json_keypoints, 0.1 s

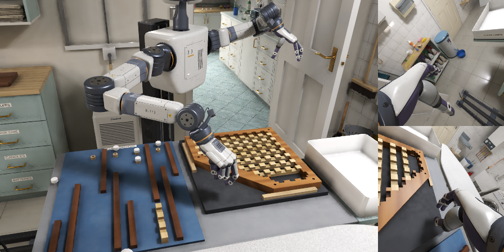R 555 -464 91, 1 -1 -100, 99 11 1, 23, tips 15 28 124, 24 66 125, 7 66 126, -10 40 66, -21 39 59. L 450 299 279, 1 0 -100, -96 -30 0, 96, tips 15 12 123, 21 -106 124, 4 -106 125, -13 -107 122, -28 -104 102. Base. Camera 921 -1163 700, -51 72 -48, 81 58 1
{"right": {"points": [554.2, -462.8, 211.1, 534.0, -465.9, 90.9, 577.0, -461.3, 91.4], "thumb": [15.3, 27.7, 123.8], "index": [23.8, 65.8, 125.2], "middle": [6.6, 66.1, 125.6], "ring": [-9.6, 39.8, 65.7], "little": [-21.1, 39.1, 59.2]}, "left": {"points": [449.7, 299.7, 399.1, 394.9, 282.2, 278.8, 505.7, 316.6, 279.3], "thumb": [15.1, 12.0, 123.1], "index": [21.1, -105.7, 124.2], "middle": [4.0, -106.2, 125.3], "ring": [-12.5, -106.9, 121.6], "little": [-28.1, -104.4, 102.2]}, "base": [0.0, 0.0, 0.000]}

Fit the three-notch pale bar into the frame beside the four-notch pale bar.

{"right": {"points": [530.4, -507.9, 211.1, 511.1, -514.5, 90.9, 552.6, -502.6, 91.4], "thumb": [15.4, 27.5, 123.8], "middle": [6.6, 66.2, 125.6], "ring": [-9.7, 39.9, 65.8], "little": [-20.9, 39.8, 58.9]}, "left": {"points": [449.9, 299.9, 398.9, 395.1, 282.6, 278.6, 505.9, 316.9, 279.1]}, "base": [-0.2, -0.2, 0.000]}
